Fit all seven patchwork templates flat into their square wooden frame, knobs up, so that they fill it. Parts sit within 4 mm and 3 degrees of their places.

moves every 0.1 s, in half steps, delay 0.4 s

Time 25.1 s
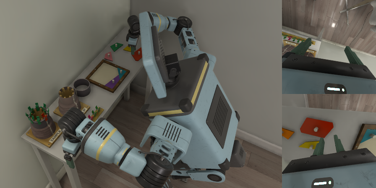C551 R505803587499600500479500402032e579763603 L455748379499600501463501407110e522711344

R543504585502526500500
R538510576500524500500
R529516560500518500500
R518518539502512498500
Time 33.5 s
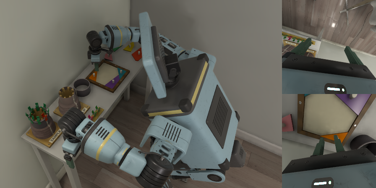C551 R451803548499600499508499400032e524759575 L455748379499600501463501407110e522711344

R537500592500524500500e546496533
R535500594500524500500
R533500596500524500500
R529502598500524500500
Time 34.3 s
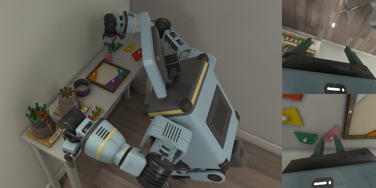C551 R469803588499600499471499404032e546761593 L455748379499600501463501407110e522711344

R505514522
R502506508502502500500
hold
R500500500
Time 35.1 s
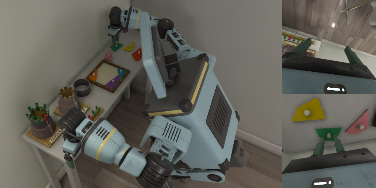C551 R474806610499600500455499411032e550763595 L455748379499600501463500407110e522711344

R500524500
R500522500
R500518498
R500510500
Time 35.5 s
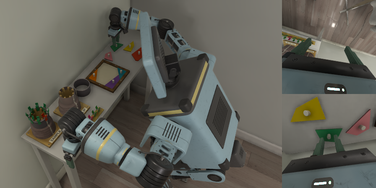C551 R474809610499600500455499411032e550764596 L455748379499600501463500407110e522711344

R500504500
hold
R500500500500500500468
hold
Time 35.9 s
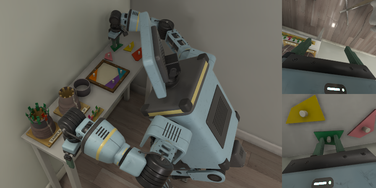C551 R474813610499600500455499411032e551765596 L455748379499600501463500407110e522711344

hold
hold
hold
hold
hold
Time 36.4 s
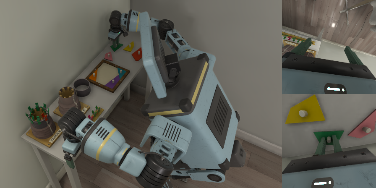C551 R474813610499600500455499411016e551765596 L455748379499600501463500407110e522711344

hold
R500490500
R500476498
R498456494500498500500
R499446488500492500500
R496452470500478500500
R493470448500464498500
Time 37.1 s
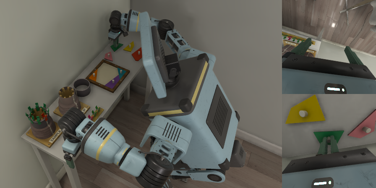C551 R474813610499600500455499411011e551765596 L455748379499600501463500407110e522711344

R490486425500450498500e494488496
R489494409498440500500
R487498401498436500500
R485500399498434500500
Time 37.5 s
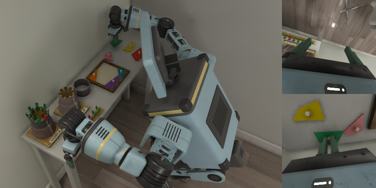C551 R474803606499600500462499407011e550761595 L455748379499600501463500407110e522711344

R483502401500432500500
R481500403500432500500e467496480
R481498405498434500500e461492476
R481498405498434500500
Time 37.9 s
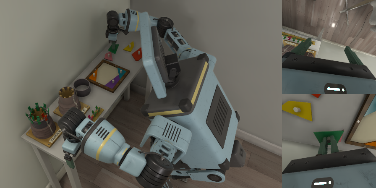C551 R472801587499600500505500400011e548760594 L455748379500600501463500407110e522711345

R479502405500432500500
R477502405500432502500
R477500407498434502500
R477500411498438500500e454494457
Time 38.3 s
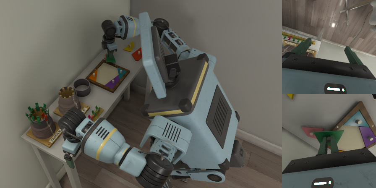C551 R468801566500600499554500416011e540760590 L455748379500600501463500407110e522711345

R478502423500446500500
R483508441500458502500
R490522463500474500500
R495532484500486500500
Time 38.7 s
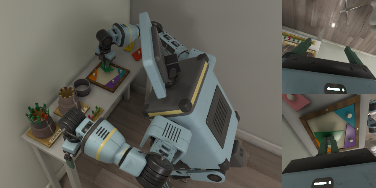C551 R463801545499600499589500454011e530760582 L455748379499600501463500407110e522711345

R498530494
R500522498
R500510500
R500502502
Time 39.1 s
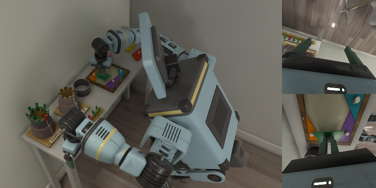C551 R460803531500600499599500484011e523761575 L455748379499600501463500407110e522711345

hold
hold
R502502500
R502506500
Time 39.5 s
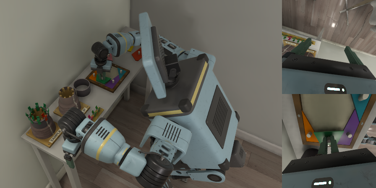C551 R460808530499600499599500487011e523763575 L455748379499600501463500407110e522711345

R502510500
R500510500
R498510500
R498508498500498500500
R498504496
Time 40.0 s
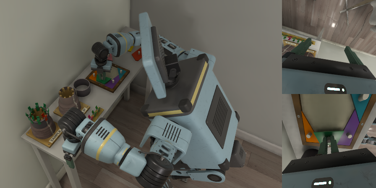C551 R460809531499600499599500487011e523764575 L455748379499600501463500407110e522711345

hold
R500500498
hold
R500500500
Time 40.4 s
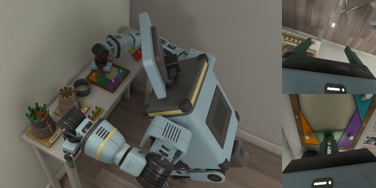C551 R460811530500600499599500487011e523765575 L455748379499600501463500407110e522711345

hold
R500500500500500500521
hold
hold
hold
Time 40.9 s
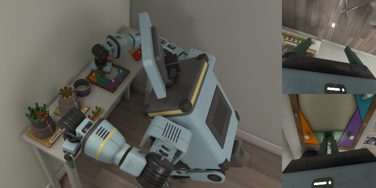C551 R459811530499600499599500487011e523765575 L455748379499600501463500407110e522711345

R500498500
R500490500
R500478502
R504466506500498500500e504476502
R507460514500494500500
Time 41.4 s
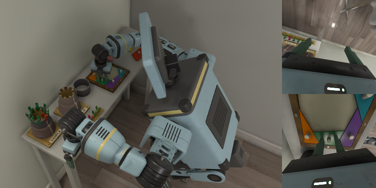C551 R459811530499600499599500487032e523765575 L455748379499600501463500407110e522711345

R516470535500488500500
R527488556500482500500
R536498576500474500500
R541500586500470500500
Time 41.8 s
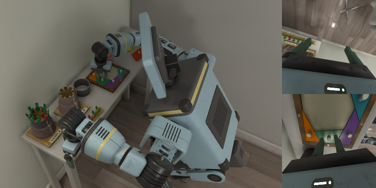C551 R460807530500600499599500488032e523762575 L455748379499600501463500407110e522711345

R543500590500468500500e565502552
R545500591500468500500e564500546
R545500591500468500500e566502542
R543500592500468500500e562504535
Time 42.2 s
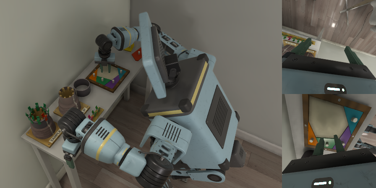C551 R465803542499600499600501502032e530761582 L455748379500600501463501407110e522711345

R543500592500468500500e562504531
R545500593502468500500e561506527
R545500591502468500500e559504523
R543500590500468500500e555502519
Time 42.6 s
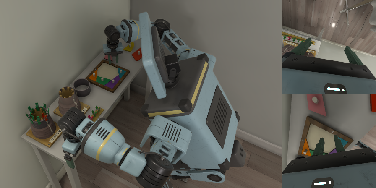C551 R475803562499600499597501526032e545762593 L455748379499600501463501407110e522711345

R543500592500466500500e551502515
R543502590500468500500e547502513
R540508582500472500500
R534514568502474500500
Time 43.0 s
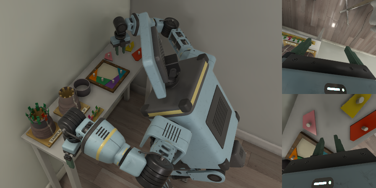C551 R484803583499600500587501549032e559763599 L455748379499600501463501407110e522711345

R523514549502482500500
R514516531500490500500
R505510512
R502504502
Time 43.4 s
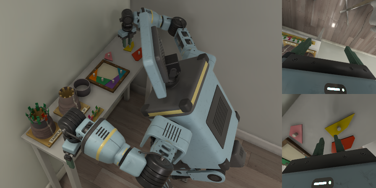C551 R494804602499600499574501568032e570764602 L455748379500600501463501407110e522711345

hold
R500500500
R498502500
R500510498
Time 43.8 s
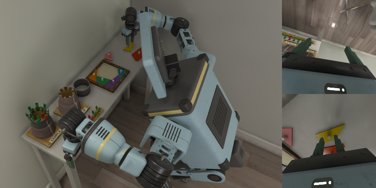C551 R497806610499600499567501574032e574765603 L455748379499600501463500407110e522711345

R502518498
R502522498
R500524498500498498500
R500522500
R500514500
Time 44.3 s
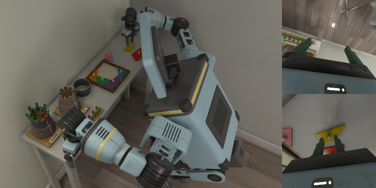C551 R497807610499600500567501574032e574766603 L455748379499600501463500407110e522711345

R500506500
R500502500
R500500500500500502468
R500500500
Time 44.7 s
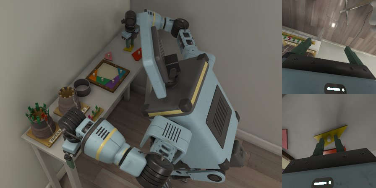C551 R497812609500600500566501575032e574767603 L455748379499600501463500407110e522711345

hold
hold
hold
hold
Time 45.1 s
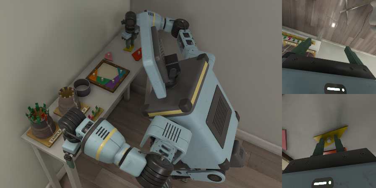C551 R497813609499600500566501575031e574768603 L455748379499600501463500407110e522711345

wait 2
R500490500
R500476500
R498458498500504500500
R494446494500510498500
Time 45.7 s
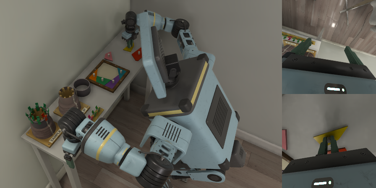C551 R497813609499600500566501575011e574768603 L455748379499600501463500407110e522711345

R489452485500526498500e480478497
R481468475500542500500e482482495
R476484467502560500500e476492495 Le500498498
R468496460500574500500e470496494
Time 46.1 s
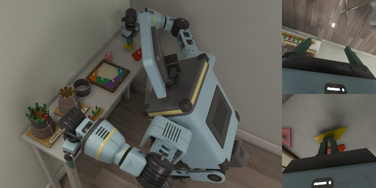C551 R497807609499600500568501573011e574766603 L455748379499600501463500407110e522711345

R464504458500580500500e466500492 Le498506500
R462496456500582500500e464496490
R466498454500584500500e464496490
R466502454500584500500e465498488
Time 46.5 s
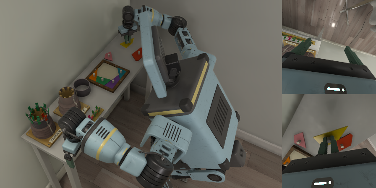C551 R493801603499600500590501544011e569763602 L455748379499600501463500407110e522710344

R464500456500584500500e461494486
R464500456500584500500
R466504454500584500500
R464498454500582500500
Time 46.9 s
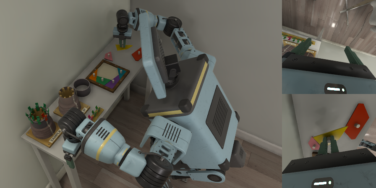C551 R485801593499600500598501482011e562762600 L455748379500600501463501407110e522712345

R466498456500582500500e461492482
R466500456500584500500e465494482
R464500456500584502500e463492480
R464500456500584500500
